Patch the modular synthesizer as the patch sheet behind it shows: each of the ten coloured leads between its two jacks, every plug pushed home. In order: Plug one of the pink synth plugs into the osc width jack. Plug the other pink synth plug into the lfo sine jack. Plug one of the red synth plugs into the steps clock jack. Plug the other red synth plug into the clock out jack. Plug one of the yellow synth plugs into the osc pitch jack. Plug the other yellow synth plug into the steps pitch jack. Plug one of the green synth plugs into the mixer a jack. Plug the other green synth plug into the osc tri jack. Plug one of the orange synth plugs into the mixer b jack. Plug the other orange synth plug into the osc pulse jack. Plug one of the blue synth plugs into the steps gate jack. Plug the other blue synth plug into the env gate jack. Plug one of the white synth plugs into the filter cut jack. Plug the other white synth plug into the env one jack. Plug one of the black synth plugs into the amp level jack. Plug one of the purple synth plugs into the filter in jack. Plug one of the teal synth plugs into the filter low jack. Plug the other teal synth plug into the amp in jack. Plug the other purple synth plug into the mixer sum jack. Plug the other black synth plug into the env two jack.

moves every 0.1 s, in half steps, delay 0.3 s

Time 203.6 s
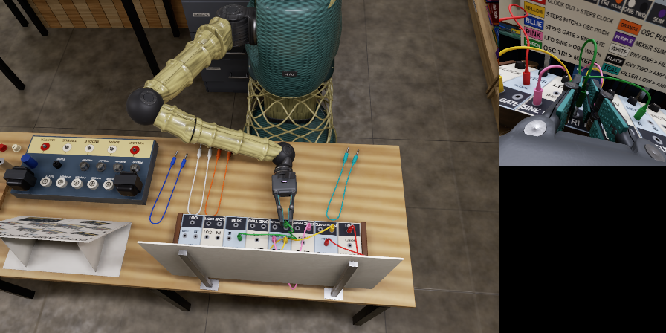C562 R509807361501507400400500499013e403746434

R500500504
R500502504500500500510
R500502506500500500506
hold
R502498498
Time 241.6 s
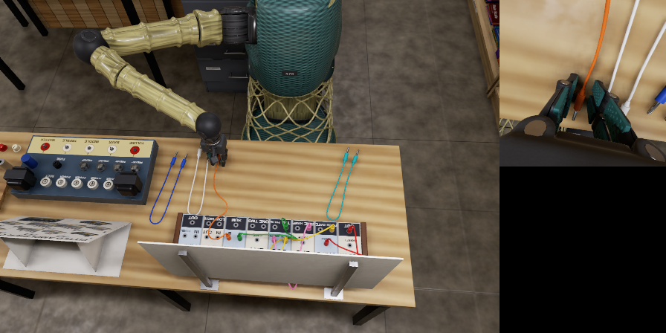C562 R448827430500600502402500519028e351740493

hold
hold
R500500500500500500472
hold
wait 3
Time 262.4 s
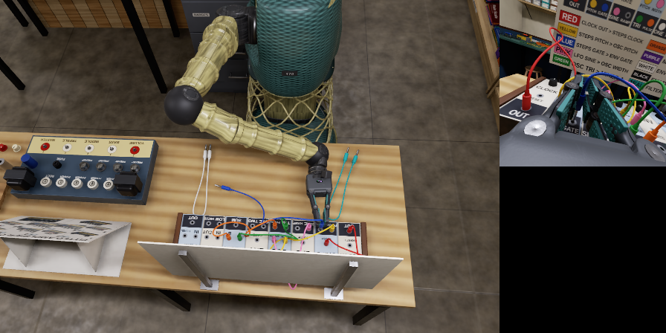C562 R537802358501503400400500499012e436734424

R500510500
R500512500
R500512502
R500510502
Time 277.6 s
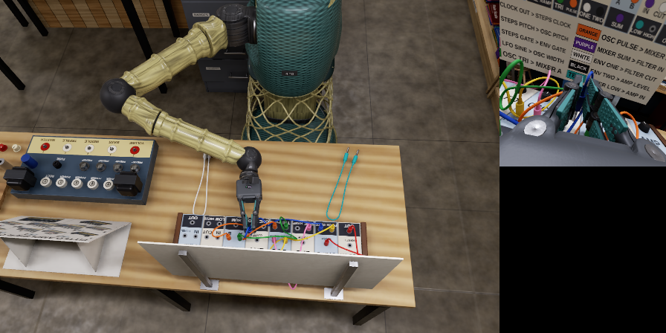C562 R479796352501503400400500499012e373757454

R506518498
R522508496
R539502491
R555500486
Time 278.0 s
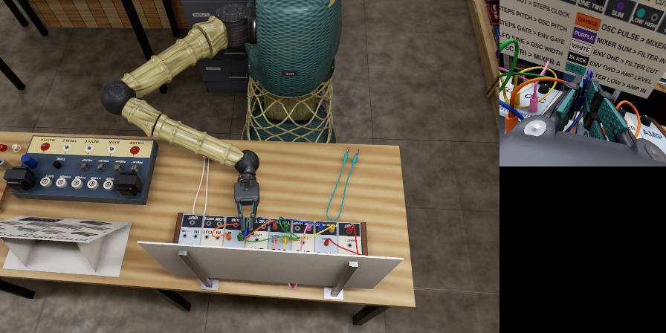C562 R478802352501502400400500499012e373761454

R561500488
R545498491
R526496496
R504490500
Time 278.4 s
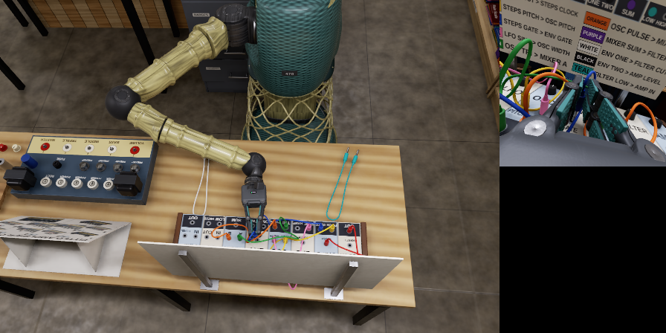C562 R485803350501503400400500499012e379761448

R490486503
R474488506
R465492509
R470498506
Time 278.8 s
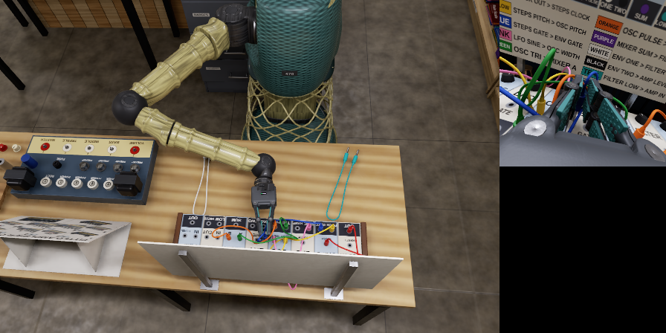C562 R491802349501503400400500499012e384761444

R482500503
R492500503
hold
hold
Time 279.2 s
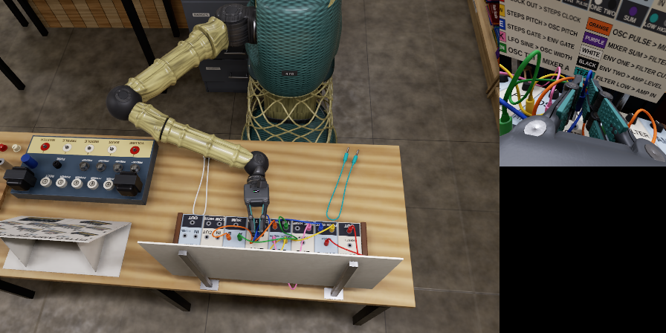C562 R485800350501503400400500499012e378760449

hold
hold
R502504500
R502506500
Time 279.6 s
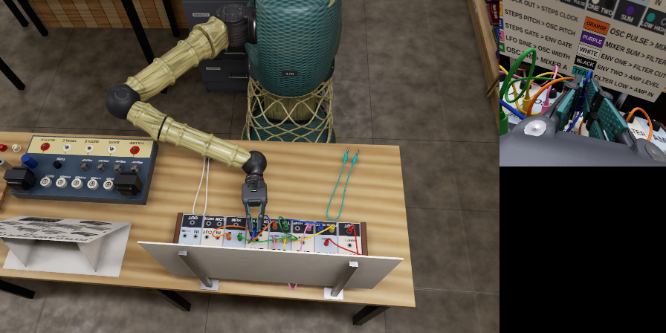C562 R484800351501503400400500499012e377760450

R504510498
R502510500
R496506502
R488502505
R473500512
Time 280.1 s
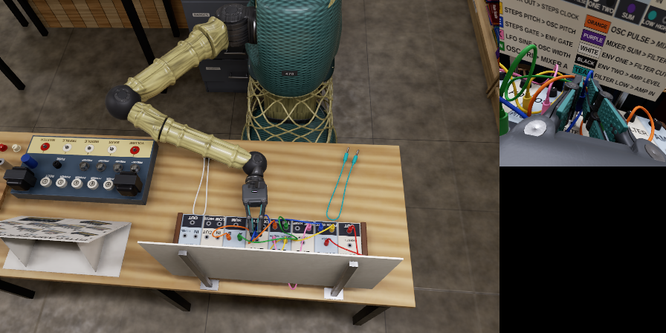C562 R485802351501503400400500499012e378761449

R461498517
R463498515
R473500510
R486500505
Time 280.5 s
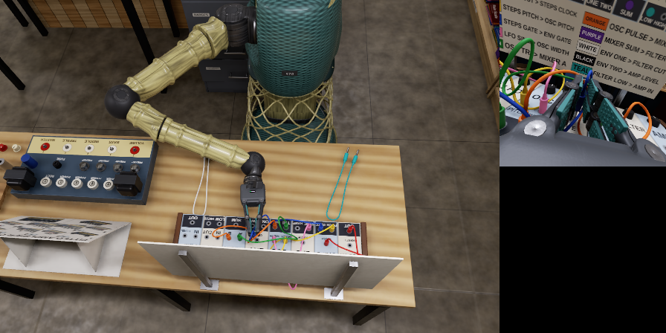C562 R482803352501503400400500499012e375761451

hold
R510500495
R523500490
R535500487
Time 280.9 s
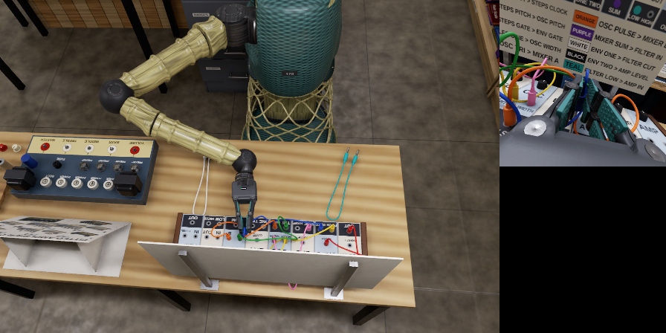C562 R476803354501503400400500499012e370761456

R539498485
R529500488
R518500493
R508498497
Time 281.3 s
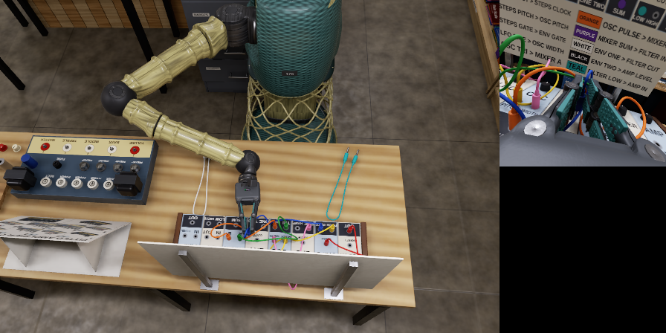C562 R480803353501503400400500499012e374761453

R504498500
hold
hold
hold
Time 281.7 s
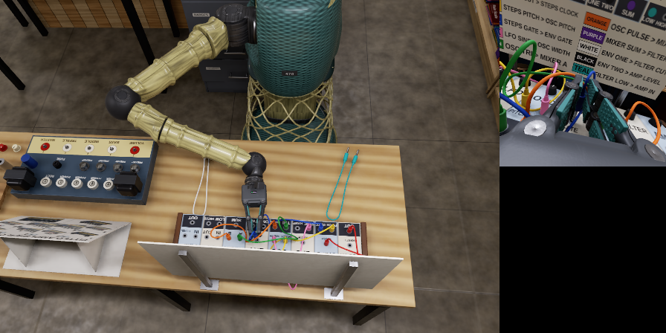C562 R484803351501503400400500499012e378761449

R500500500500502500500
R502500500500506500500
R504500500500516500500
R504500500500526500500
R506500500500536500500
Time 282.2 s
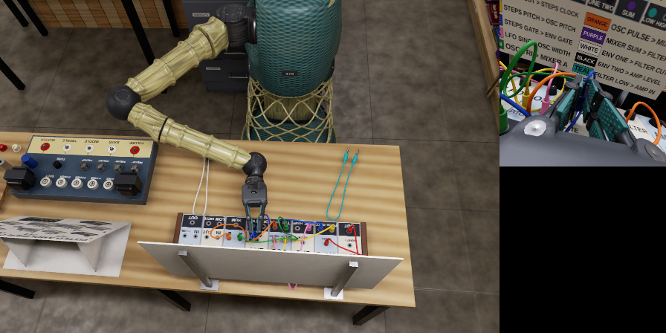C562 R484803351501503400400500499012e378761449

R506500500500542500500
R506502500500542500500
R506500500500534500500
R504498500500522500500
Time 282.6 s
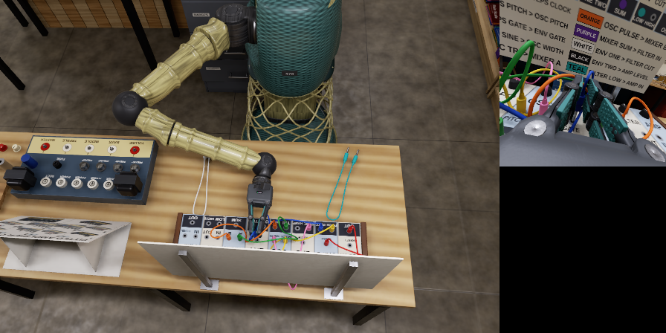C562 R485803351484502401401500516012e386762442

R502500500500512500500
hold
hold
hold
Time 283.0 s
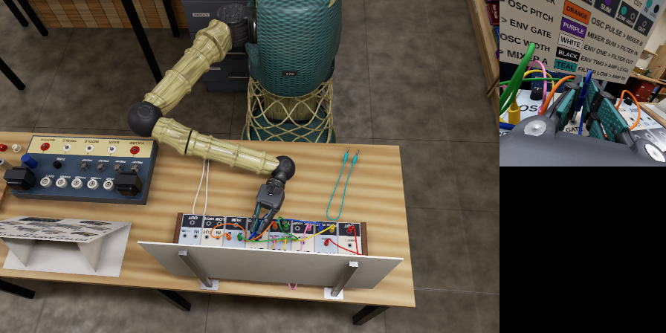C562 R485803351461503408408500539012e397765434

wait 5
R500498500
R498496500
hold
R500500500
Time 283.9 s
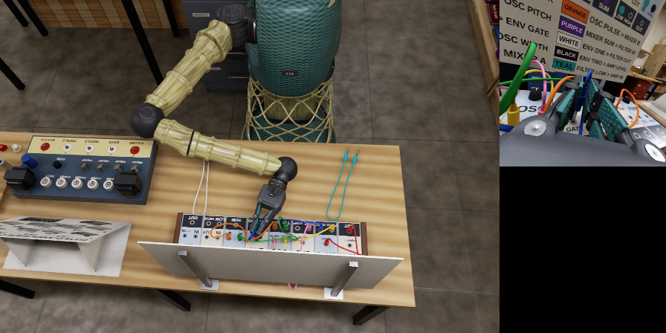C562 R486803350459503409409500541012e399765433

R502504500
R502508500
R500510500
R500510500
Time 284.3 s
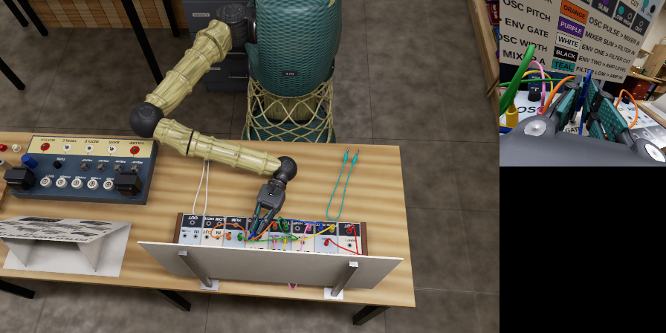C562 R485802350459503409409500541012e398765433

R500510500
R500512500
R500512500
R500512500
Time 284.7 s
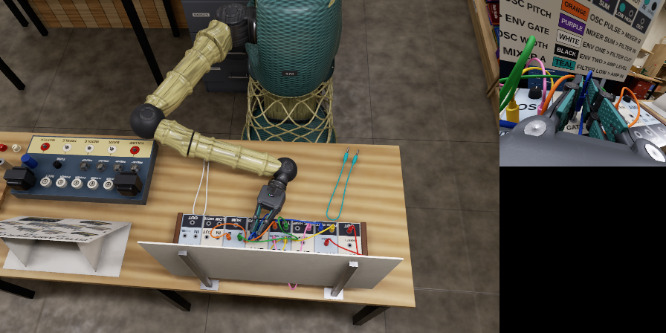C562 R485804350459502409409500541012e399766433

R500514500
R500518500
R500516500
R500516500
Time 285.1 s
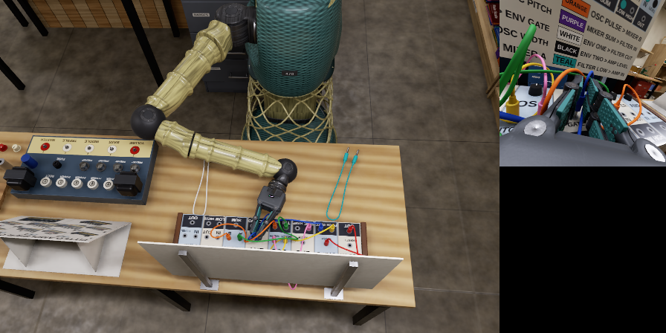C562 R486806351459502409409500541012e399767433

R500520498
R500524498
R500526498
R500526498
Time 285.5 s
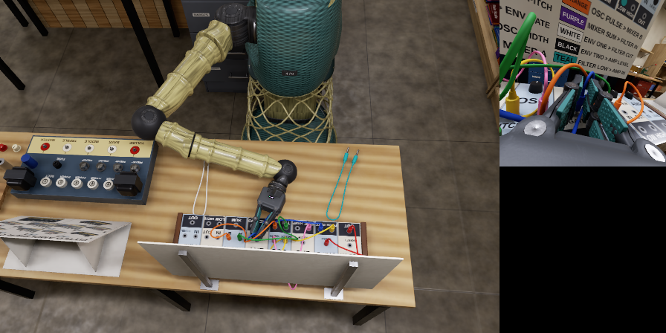C562 R485808351459502409409501541012e399768433

R500524498502502502500
R500524498
R500522498
hold
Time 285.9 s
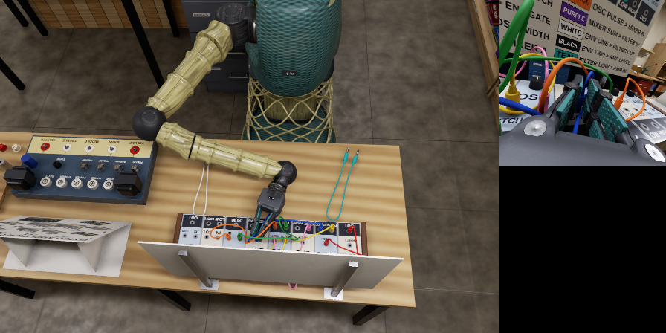C562 R485810351459502409409501541012e399769433

hold
R500512498502502502510
R500504500504502500508
R502492504502502500500
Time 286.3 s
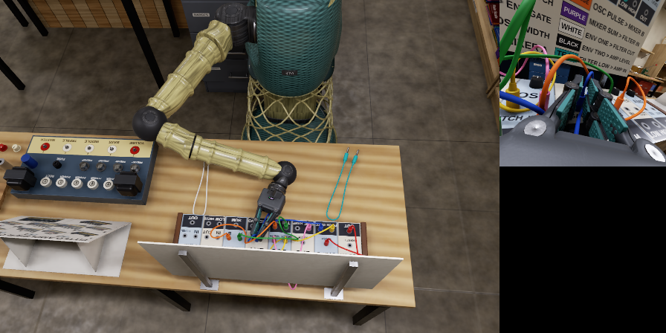C562 R486811351460501409409501540012e399770433

R511488513
R521488535
R528488554
R531484568
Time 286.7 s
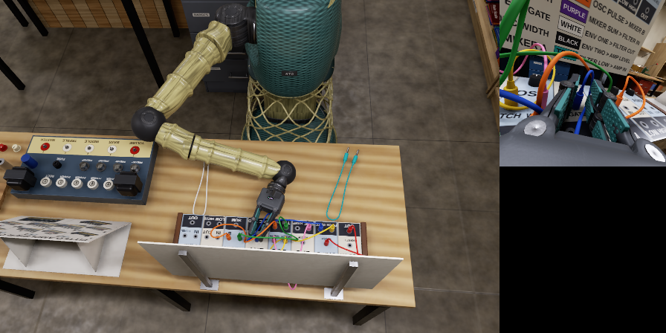C562 R485811351459502409409500541022e399769433

R533478570500502500513
R526466554
R516458533500502500535
R507466516
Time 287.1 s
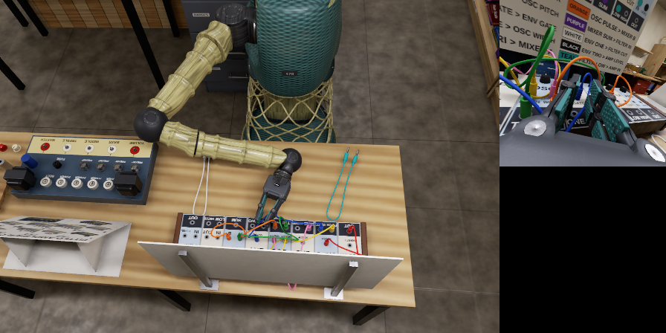C562 R491807364459503409409500541020e401769432

R502480504
R500490500
R500496500
hold
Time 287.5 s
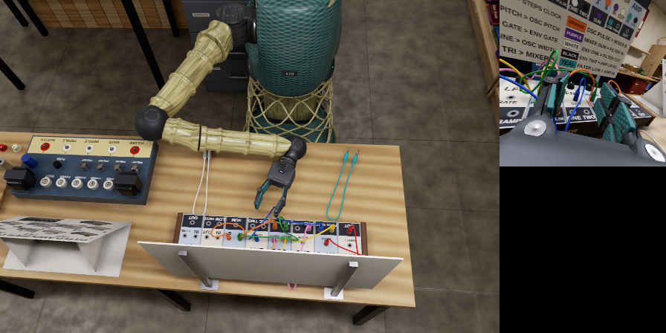C562 R494800370458503409409500542056e403765431

hold
Re502486500
Re512462497
Re516444497
R502498500e520438497
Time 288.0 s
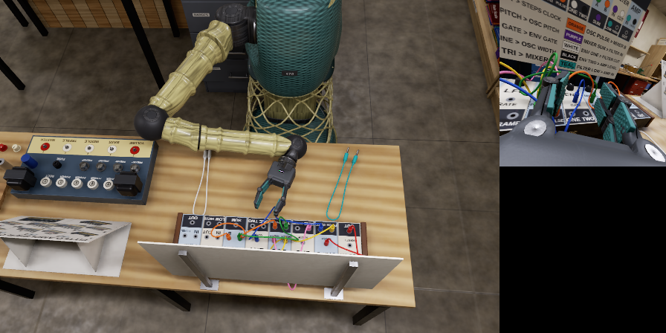C562 R494799370458503409409500542056e403765431

R502502500500500500500e524440496
Re526438498
R502500502e526438500
Re526448500
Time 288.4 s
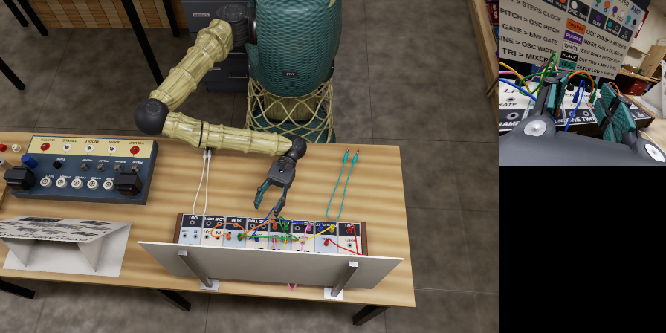C562 R494800370458502409409500542056e406755430

R500498500
hold
hold
hold
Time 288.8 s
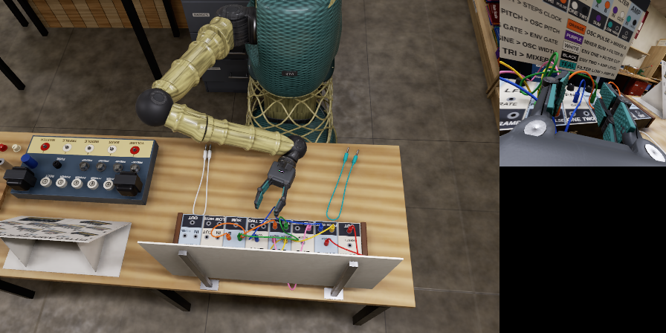C562 R494800370459502409409500541056e412742430

hold
R502492502502498500500
R501482508504496500500
R504452522510490495500
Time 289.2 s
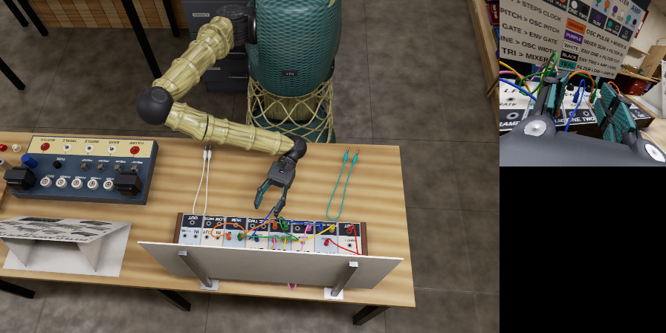C562 R494799370458502409409500542056e412741430

R505424538518482493500e445442548
R504400558526474492500
R505390572533468492500
R500396580541462491500
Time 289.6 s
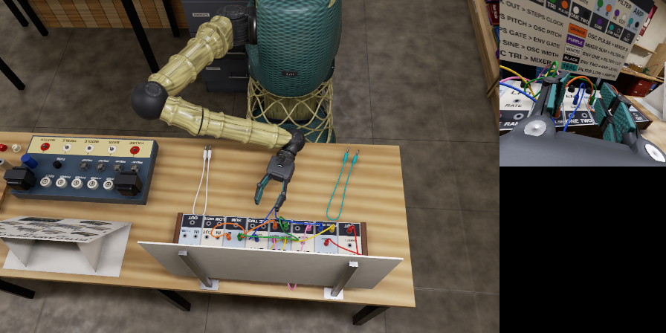C562 R495792373464508407407500537056e409738433

R490412585544460493500
R474444590544458497500
R465474593546458501500
R454492591546458503500
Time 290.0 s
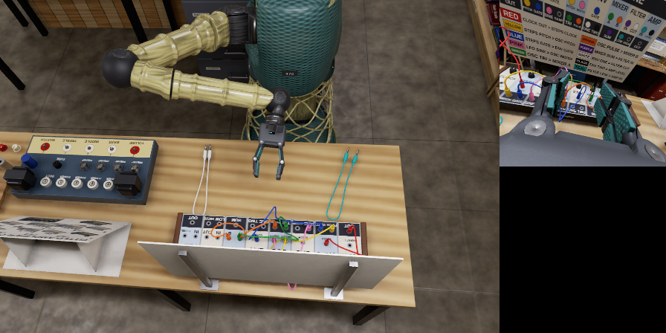C562 R495770388488534407401499513056e389723452

R452500592544458505500
R450502592545458509500e423540606
R450502592545458513497e440540588
R448504584543458517500e457534569
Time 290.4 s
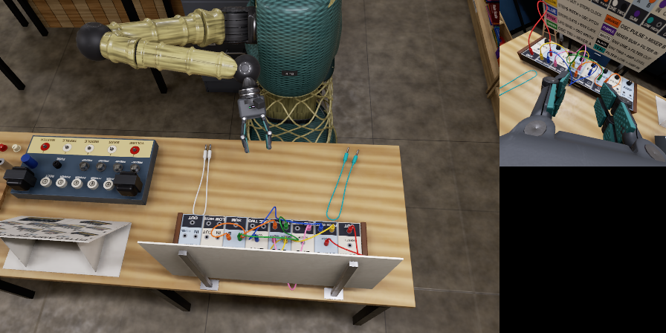C562 R487765409513563423402499482056e365721479

R447502574542458521494e471526546
R446502552540458523500
R444502532538458527497
R441504518536460531500
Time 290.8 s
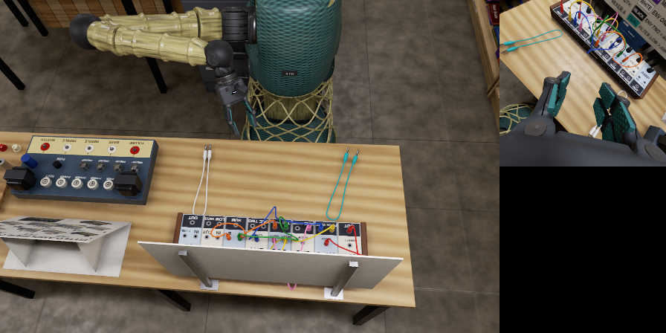C562 R475765428525584452412499452050e352729499

R441504510534460534496
R440506506533460536500
R440512504529460538497
R438532504525460540500
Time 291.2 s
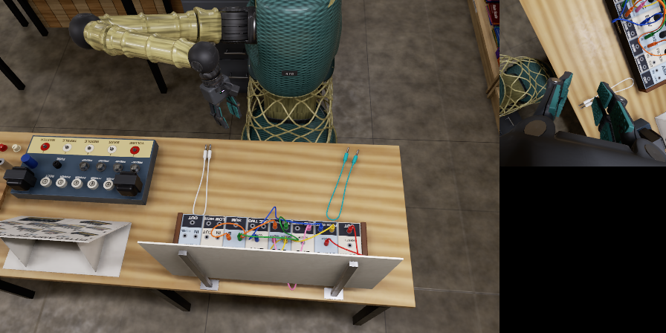C562 R463766435516597483431499427043e350731502

R438552504521460543500e516488473
R438572504519458545500e517470485
R440582502515460545500e524450492
R446586502511464541500e528442496
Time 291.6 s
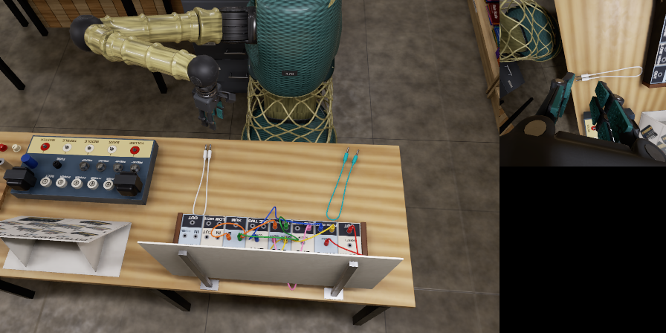C562 R450771436491600504457499410039e353729497

R452588503507470536497e530444494
R466590502504478526497e521472482
R480590499501488514500
R492592499500494506500
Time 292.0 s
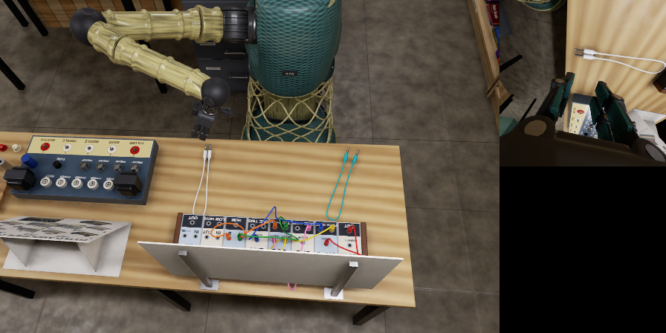C562 R437789437461592507484500401039e357721495

R498588500
R502574500
R502558500
R500536500
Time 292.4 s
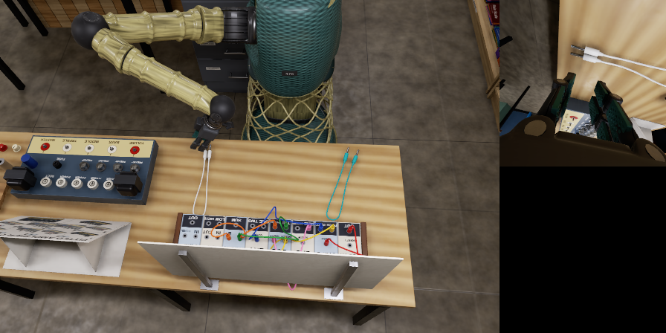C562 R433808437452588504492500400036e360720490

R500518500
R500506500
hold
hold
